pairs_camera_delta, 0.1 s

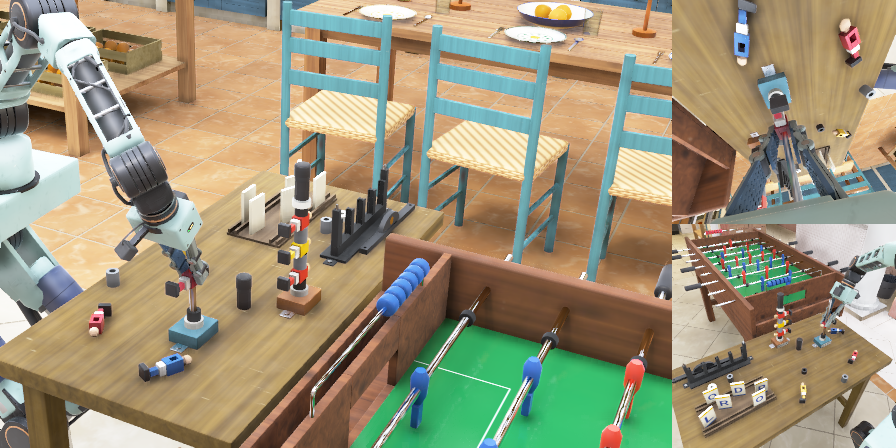R -246 79 1631, 15 57 81, -90 -25 35, 20. Base. Camera 931, 4 -90 -44

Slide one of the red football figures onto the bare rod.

position x=-1 y=+32 z=+16 rotation rx=-0.2 ry=+0.0 rz=+0.0 grip=-18 | base forward=+0 left=+0 turn_left=+0.0
